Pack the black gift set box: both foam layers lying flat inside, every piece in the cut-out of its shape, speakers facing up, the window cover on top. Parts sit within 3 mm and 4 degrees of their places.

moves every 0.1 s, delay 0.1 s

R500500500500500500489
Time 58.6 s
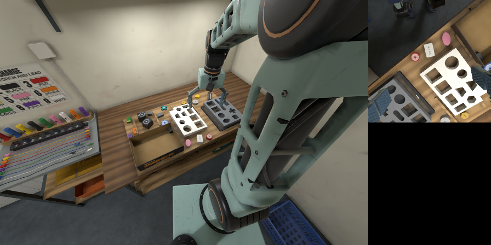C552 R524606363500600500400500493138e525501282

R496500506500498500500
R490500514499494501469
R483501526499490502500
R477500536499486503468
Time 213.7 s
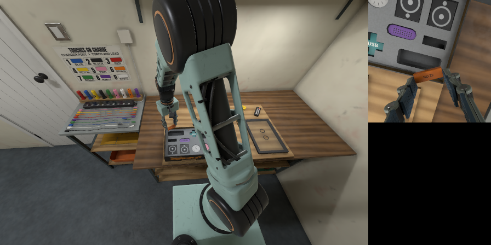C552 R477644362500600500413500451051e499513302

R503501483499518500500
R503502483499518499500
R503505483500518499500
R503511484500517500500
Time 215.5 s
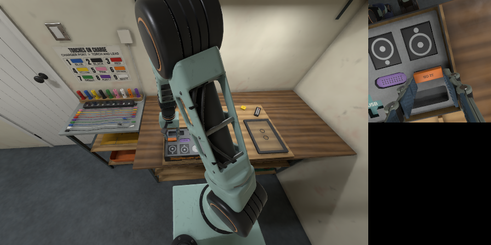C552 R479656351501600499400501493051e494515301

R500503500
R500503500
R500503500
R500502500
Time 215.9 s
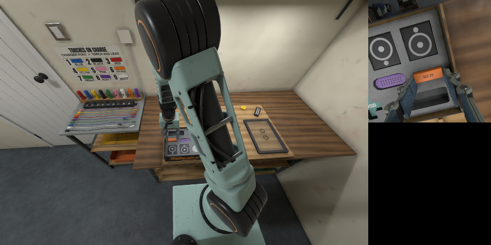C552 R479657351501600499400501493051e494516302

hold
R500500500
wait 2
R500500500500500500510
R500500500500500500505
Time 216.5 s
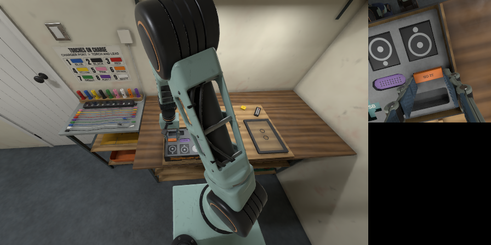C552 R479658351501600499400501493051e494516303

hold
hold
R500494500
R501482501
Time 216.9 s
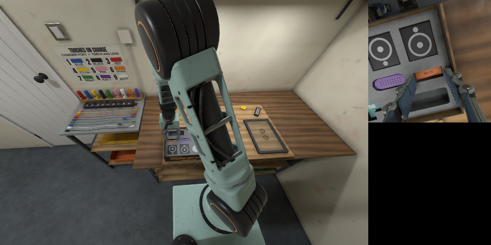C552 R479657350501600499400501493056e494515302

R510474506500497500500
R525473515500494500500
R537481523500492500500
R543492527500490500500
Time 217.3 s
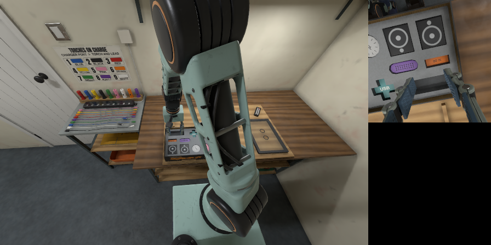C552 R489646357500600500401500485056e502511299

R546499528500489500500e516503517
R547500528500489500500e515505519
R547500528500489500500
R547501529500489500500
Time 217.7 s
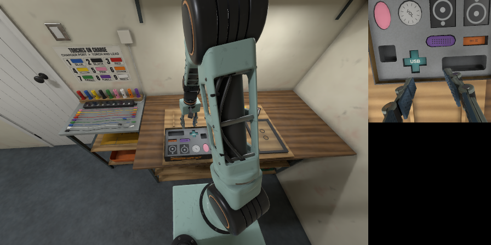C552 R510646369500600499405500469056e510513308

R547500529501489500500
R547500529501489499500
R547500528501490499497
R547500529501490500497
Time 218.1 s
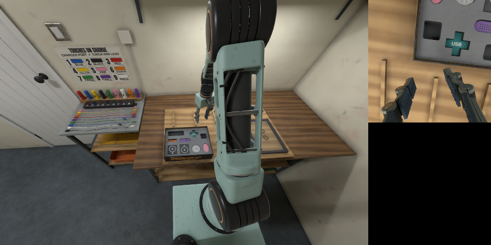C552 R531646381500600499412500453053e520517317

R547500529500489500500
R547500529501489500500
R547501529501489500500
R547500529501489499500
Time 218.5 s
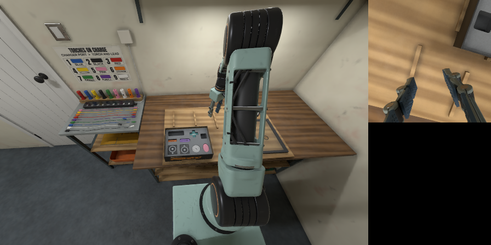C552 R552646394499600499421499439053e532525326

R547500529501489499500
R547500529501490500500
R548501529501490500500
R547501529501489500500
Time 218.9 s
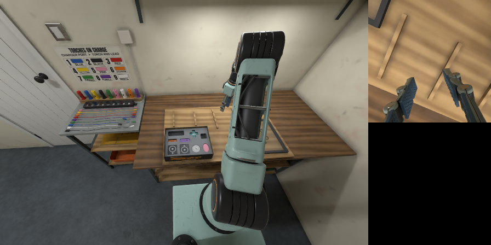C552 R573646407500600499432499427053e544537334

R543500527501490500500
R539500524501491500500
R530500519502493499500
R520500513502496499500
